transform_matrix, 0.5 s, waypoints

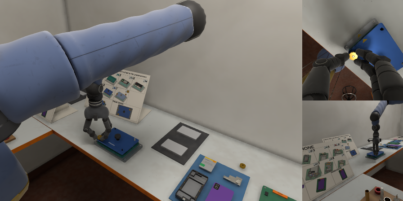R 576 -73 63, 0 -1 -100, 52 -85 0, 14, tips 0 -20 176, 15 18 178, -15 14 178. Base. Camera -61 -608 695, 82 34 -47, 40 -91 4
matrix: 0.854 0.520 0.001 0.576 0.520 -0.854 -0.005 -0.073 -0.002 0.005 -1.000 0.063; gripper: 0.014; thumb: 0.000 -0.020 0.176; index: 0.015 0.018 0.178; middle: -0.015 0.014 0.178
base: 0.000 0.000 0.000

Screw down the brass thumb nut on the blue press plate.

matrix: 0.961 -0.276 -0.002 0.577 -0.276 -0.961 -0.008 -0.074 0.001 0.008 -1.000 0.063; gripper: 0.000; thumb: 0.000 -0.011 0.172; index: 0.015 0.010 0.175; middle: -0.015 0.008 0.175
